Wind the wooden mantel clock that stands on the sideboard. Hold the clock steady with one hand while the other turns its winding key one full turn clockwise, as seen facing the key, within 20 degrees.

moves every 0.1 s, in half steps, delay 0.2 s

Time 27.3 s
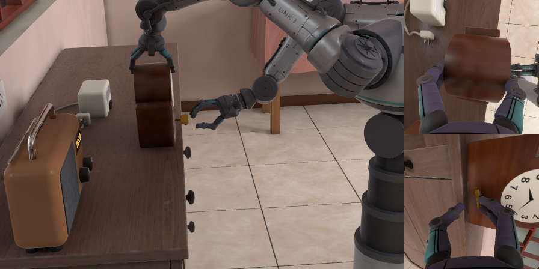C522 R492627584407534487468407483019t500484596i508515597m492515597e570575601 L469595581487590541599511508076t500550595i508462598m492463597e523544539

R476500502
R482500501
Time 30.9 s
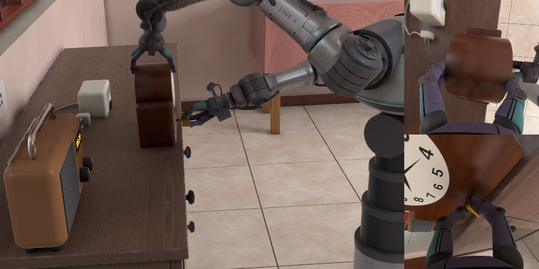C522 R487626582407534488526587543001t500495595i508503596m492510598e580605604 L469595581486590541599511508077t500552594i508464598m492464598e523544539

R498504500405534488500 L496502504
R500504500423528489500
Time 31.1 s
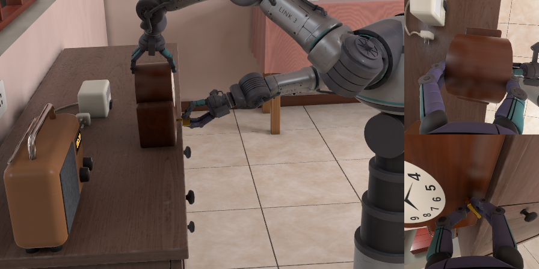C522 R487626583406533488531594517001t500495594i508504596m492510598e580607603 L469595581486590541599511508077t500552594i508464598m492464598e523544539

R500504500447518491500t500521486i500485491m500470479
R500504500472510496500
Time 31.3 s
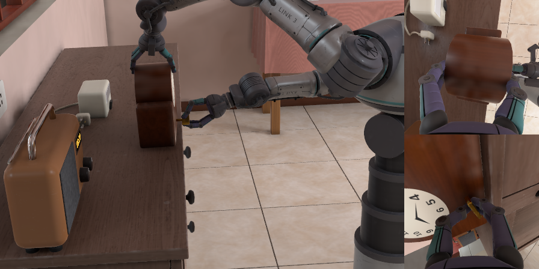C522 R487626583406534489535592482001t500495594i508504597m492510598e581610601 L469595581486590541599511507077t500552594i508464598m492464598e523544539

hold
hold
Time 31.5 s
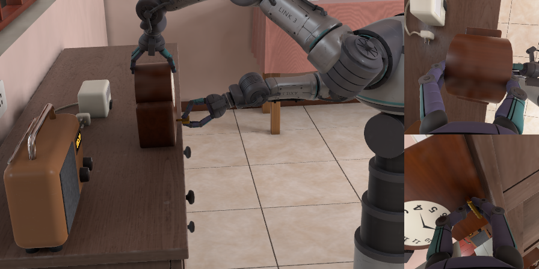C522 R487626583407534489536587465001t500495594i508504597m492510598e582612599 L469595581486590541599511507077t500552594i508464598m492464598e523544539

hold
R500504500512496501500t500511494i500492496m500483492 L502500506t500486505i500512501m500513501
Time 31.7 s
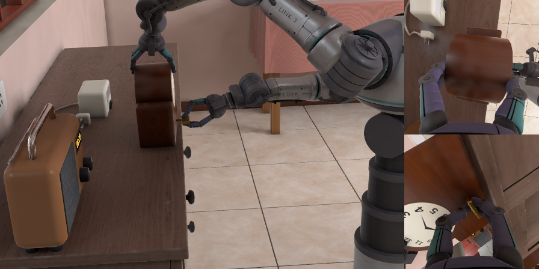C522 R487626583407534489536587465001t500495594i508504597m492510598e582612598 L469595581486590541599511507077t500552594i508464598m492464598e523544539

R500504500528492502500t500501500i500499500m500499500 L508500505t500499500i500500501m500500501
R502502500534490502500t500499500i500501500m500501500 L509502507496496506500t500501500i500499500m500499500
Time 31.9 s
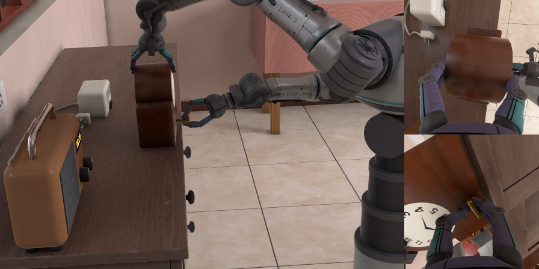C522 R487626583406534489535588468001t500495594i508504597m492510598e582612599 L469595581486590541599512507077t500552594i508463598m492463598e523544539

R506500500532490502500t500499500 L507504508493496513500
R512500501522492501500t500499500i500499499m500501500 L504510506487494521500t500500501
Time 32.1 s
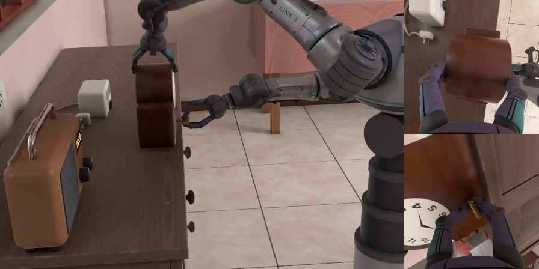C522 R487627583407534490535591477003t500495594i508506598m492511599e582611599 L470595581486590541599512508080t500553593i508462599m492462598e524543539

R522498499t500499500i500499499m500501500 L506514506484492527500t500500501i500500501m500501500
R534494500t500495500i500503499m500505500 L506516506482492531500t500503499i500496501m500497501
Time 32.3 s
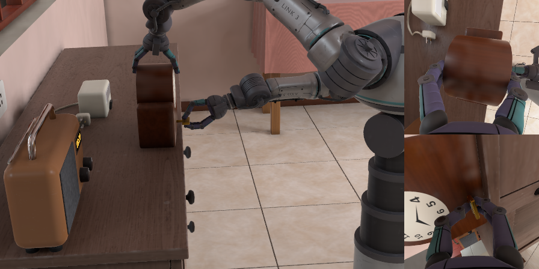C522 R488627583407534490535593489005t500493595i508507598m492511599e582611600 L470595582480590538598518509083t500555593i508461598m492460598e526542540

R542490499t500490501i500510499m500507499 L504514504482492531500t500503498i500488497m500489498
R548486499t500489501i500512499m500507498 L502512504484492525500t500505497i500484494m500486495
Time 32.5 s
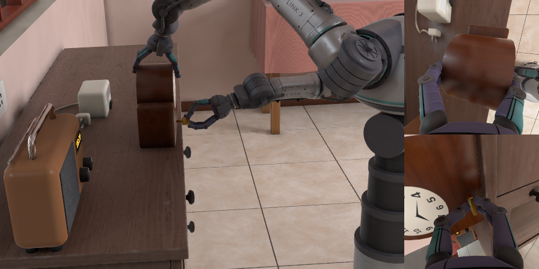C522 R491626582407535490536593491006t500493595i508508598m492512599e583612602 L471597582469590531595529511083t500556593i508459598m492457597e530541543

R550484499i500509500m500504499 L500508504489494519500t500507494i500482489m500484491
R544482499i500504500m500502499 L500504500495498510500t500509492i500487491m500487491
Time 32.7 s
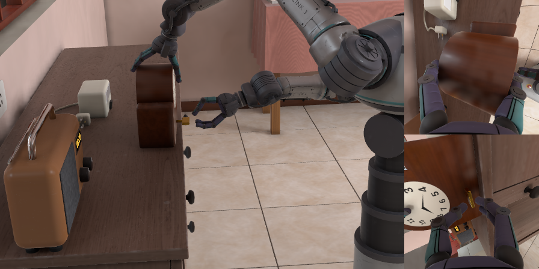C522 R496625583407535490536593491016t500487595i508512597m492516598e587614604 L471598582459588524591540511083t500558591i508451597m492450596e534541547

R536484500 Lt500507493i500494495m500494495
R524488500 Lt500502498i500499499m500499499
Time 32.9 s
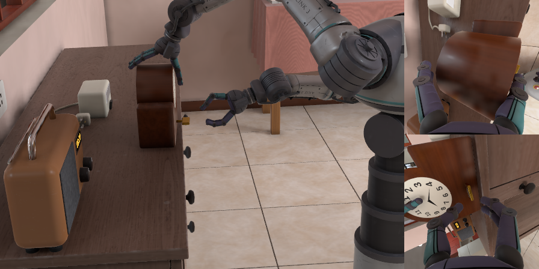C522 R502623583407535490536593491026t500481596i508518597m492519597e593616608 L471599583453586520588546511083t500564587i508439590m492439590e538543551

R516494499 L500498500t500498502
Lt500496504
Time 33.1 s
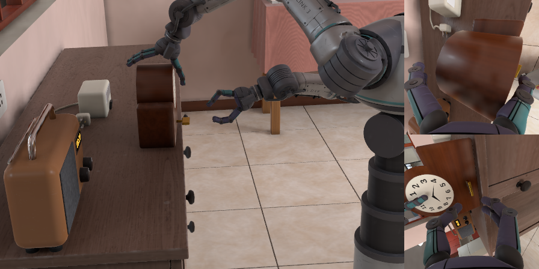C522 R504622583407535490536593491026t500481596i508518597m492519597e594616609 L471599583453586520588546511083t500567584i508437588m492437588e538543551

R502498500
hold
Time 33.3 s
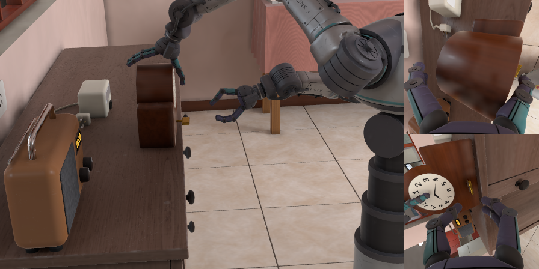C522 R506621583407535490536593491026t500481596i508518597m492519597e595617609 L471599583453586520588546511083t500566585i508438588m492437589e538543551

Lt500498501
Lt500500499i500502501m500502501
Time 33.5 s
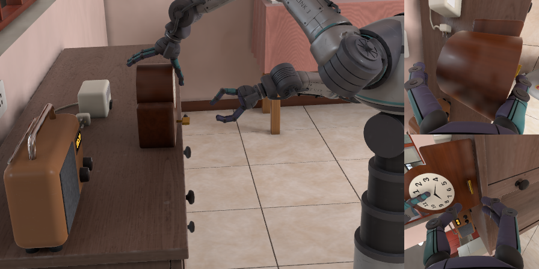C522 R506621583407535490536593491026t500481596i508518597m492519597e595617610 L471599583453586520588546511083t500563587i508438589m492438589e538543551

L500500496t500501499i500505503m500505503
L498500494i500505503m500505503
Li500504503m500505503
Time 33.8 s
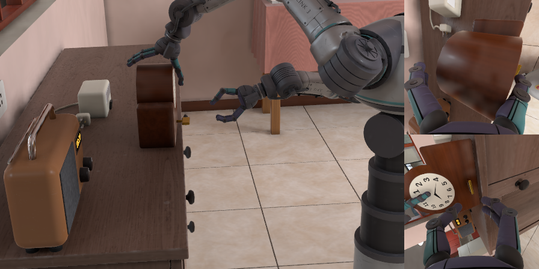C522 R506621583407535490536593491026t500481596i508518597m492519597e595617610 L471599583453586520588546511083t500563587i508439589m492439589e538543551

L500500498i500504503m500504503
Li500504503m500504503
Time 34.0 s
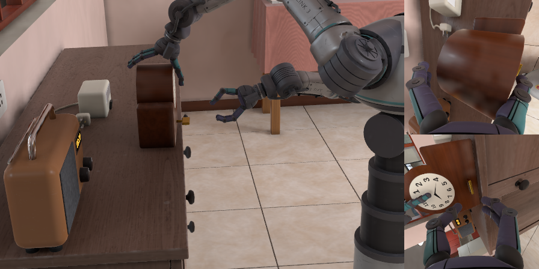C522 R506621583407535490536593491026t500481596i508518597m492519597e595617610 L471599582453586520588546511083t500565586i508442591m492443592e537542550

Li500505503m500504503
Li500505503m500506503
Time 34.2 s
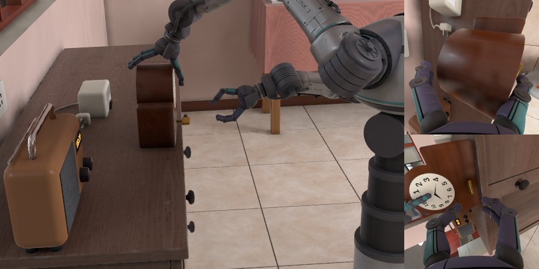C522 R506621583407535490536593491026t500481596i508518597m492519597e595617610 L471599582453586520588546511083t500565586i508444593m492444593e537542550

Li500505503m500506503
Li500505502m500506502
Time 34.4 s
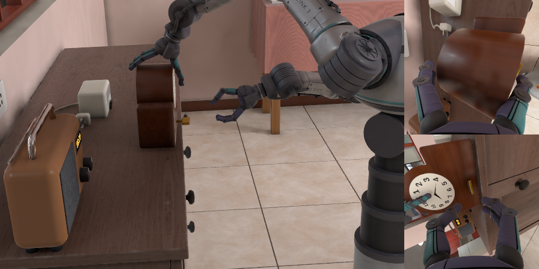C522 R506621583407535490536593491026t500481596i508518597m492519597e595617610 L471599582453586520588546511083t500565586i508447594m492446595e537542550

Li500506501m500505501
Lm500499500
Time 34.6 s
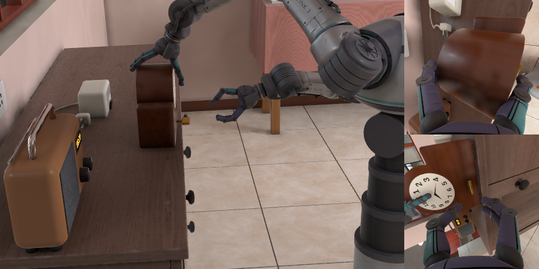C522 R506621583407535490536593491026t500481596i508518597m492519597e595617610 L471599582453586520588546511083t500565586i508449596m492450596e537542550

Lt500499501i500501500m500502501
Lt500490507i500508503m500512504
Lt500479510i500519504m500522504
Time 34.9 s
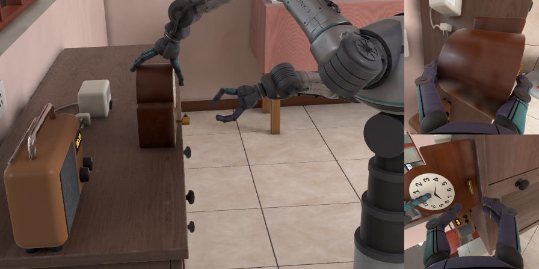C522 R506621583407535490536593491026t500481596i508518597m492519597e595617610 L471599582453586520588546511083t500565586i508453596m492450596e537542550

Lt500473511i500528504m500528504
Lt500479507i500528503m500528503
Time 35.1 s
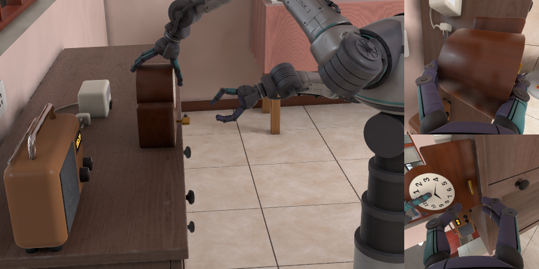C522 R506621583407535490536593491026t500481596i508518597m492519597e595617610 L470599582453586520588546511083t500557591i508455597m492453597e537542550

Lt500477507i500533499m500532499
Lm500532499
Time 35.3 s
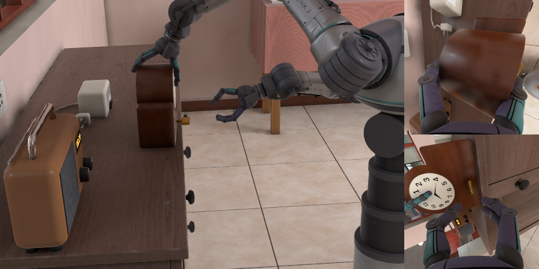C522 R506621583407535490536593491026t500481596i508518597m492519597e595617610 L470599582453586520588546511083t500554593i508456598m492455598e538542550

hold
hold
hold
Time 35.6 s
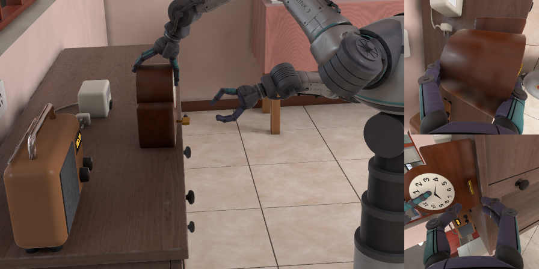C522 R506621583407535490536593491026t500481596i508518597m492519597e595617610 L470599582453586520588546511083t500555593i508458598m492457597e537542550

Lt500478506i500530499m500529500
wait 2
Lt500479506i500530499m500529500
hold
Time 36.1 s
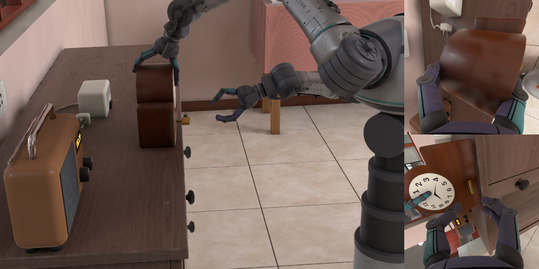C522 R506621583407535490536593491026t500481596i508518597m492519597e595617610 L470599582453586520588546511083t500555592i508459597m492458597e537542550

hold
Lt500480506i500530499m500529500
hold
Lt500481506
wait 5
Li500531499m500530500
hold
hold
hold
L498502496500502500500
L489502491500504500500
L475502482500506500500
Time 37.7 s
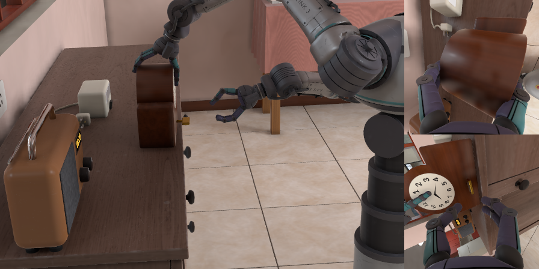C522 R506621583407535490536593491026t500481596i508518597m492519597e595617610 L470599582453586520588546510083t500555592i508459597m492458597e537542550

L460502475500508500500
L452504471498510500500t500480508i500528500m500526500
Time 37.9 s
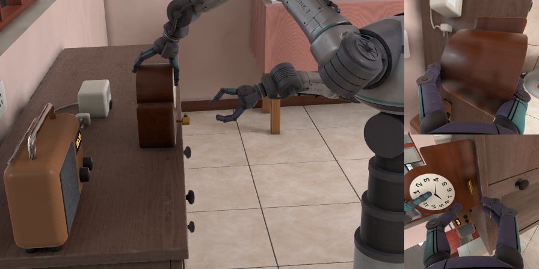C522 R506621583407535490536593490026t500481596i508518597m492519597e595617610 L470598582453586521588546509083t500556591i508460598m492459597e536542550

L446506470500512502500t500469509i500523499m500524499
L444508468500512502500
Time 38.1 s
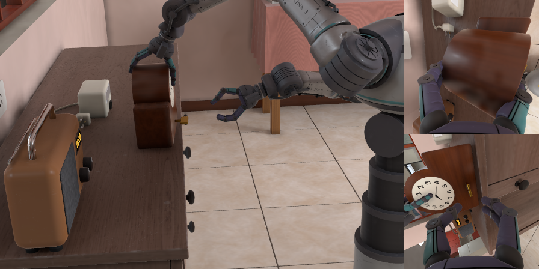C522 R506621583407535490535593490026t500481596i508518597m492519597e595617610 L466598579455586522589545507083t500559590i508462598m492462598e531543547

L442510468500512502500
L442508472500512504500
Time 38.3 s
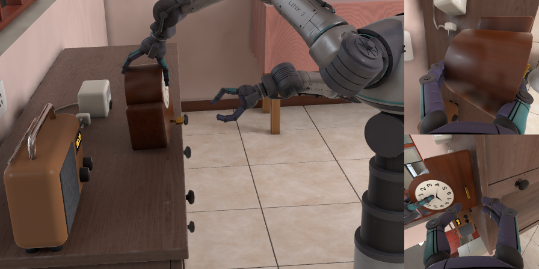C522 R506621583407534490535593490026t500481596i508518597m492519597e595617610 L462597577456587524590544503083t500559589i508462598m492462598e527544544

L446506477500512504500
L448506477500512504500
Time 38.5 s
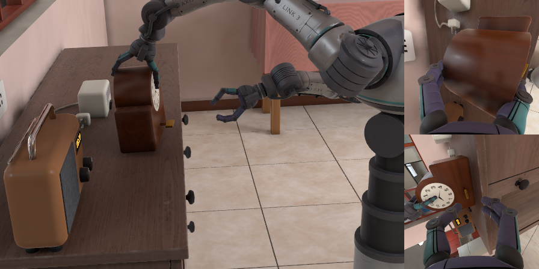C522 R506621582407535490536593491026t500481596i508518597m492519597e595617609 L456598574457587525590544500083t500558590i508461598m492461598e522547541

L448508475502512504500
L450508471502510504500
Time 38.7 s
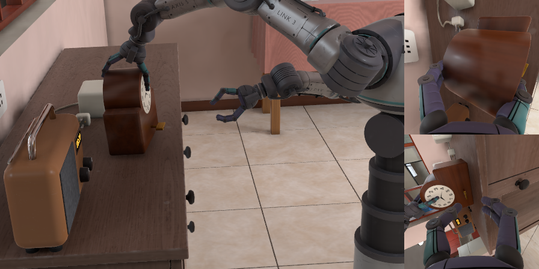C522 R506621583407535490535593491026t500481596i508518597m492519597e595617610 L453598572458587526590544497083t500558590i508461598m492461598e520549540

L456508465500510502500
L467508462500512502500t500471509i500525499m500526499
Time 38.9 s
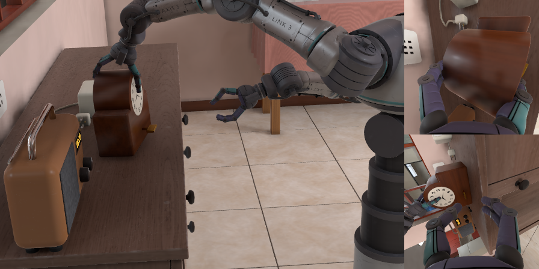C522 R506621583407535490535593490026t500481596i508518597m492519597e595617610 L447598569459586529589545493083t500558590i508461598m492461598e515554536

L480508463500512502500
L490506471500508502500t500473508i500527499m500528499
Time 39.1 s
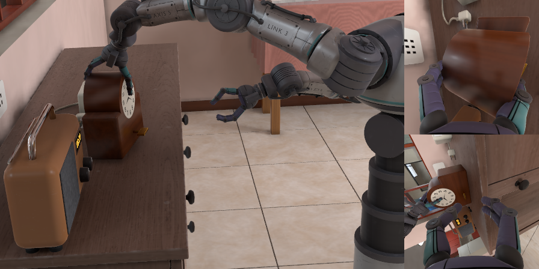C522 R506621583407535490536593490026t500481596i508518597m492519597e595617610 L443598566460587530589545490083t500557591i508460598m492460597e512557533

L495506480500506502500
L497504486
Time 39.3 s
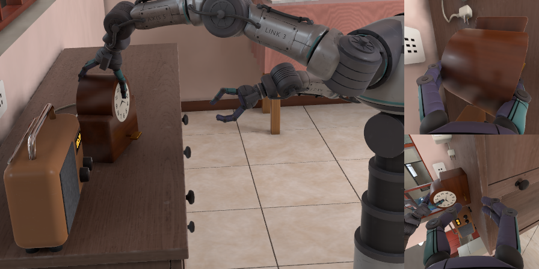C522 R506621583407535490536593490026t500481596i508518597m492519597e595617610 L442598563460586531588546487083t500556592i508460597m492459597e512556531

Lt500475507i500529499
hold
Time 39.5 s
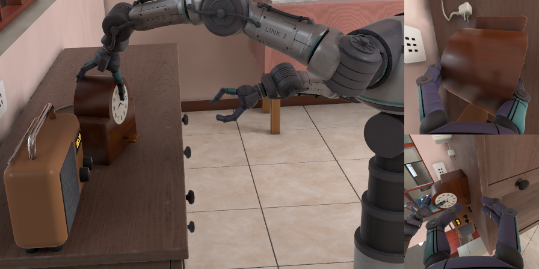C522 R506621583407535490536593490026t500481596i508518597m492519597e595617610 L442598562460586532587546485083t500556592i508460597m492460597e512555530

hold
hold
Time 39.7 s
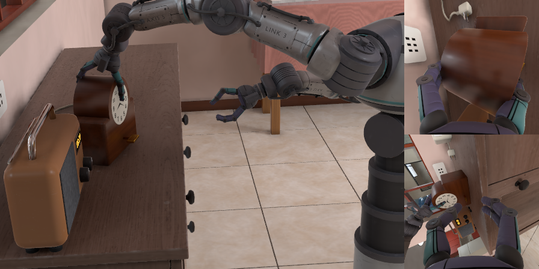C522 R506621583407535490536593490026t500481596i508518597m492519597e595617610 L442598561460586532587546485083t500556592i508460597m492460597e512555530

L496506494
Lt500483507i500522501m500522501
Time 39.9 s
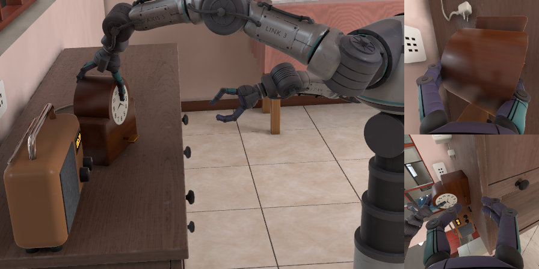C522 R506621583407535490536593490026t500481596i508518597m492519597e595617610 L442598561460586532587546485083t500556592i508460597m492460597e512555530

L498504494500500498500t500494503i500507501m500507501
L500502494t500500501i500499500m500500501
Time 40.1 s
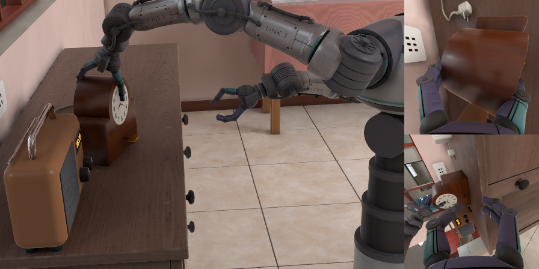C522 R506621583407535490535593490026t500481596i508518597m492519597e595617610 L442598561460586532587546485083t500556591i508460597m492460597e512555530

L500500494t500501500m500500501
L500496494m500501500
